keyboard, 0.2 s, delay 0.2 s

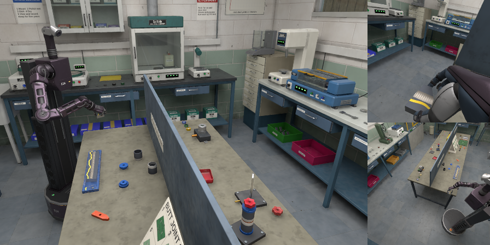R -640 707 1789, -16 88 45, 94 0 34, 32, tips 12 9 104, 13 70 105, 5 38 53, -9 36 47, -18 35 42. Base. Camera 812, 0 40 92, 100 1 0

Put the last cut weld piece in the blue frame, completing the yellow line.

> x15 B -12 -32 0.5
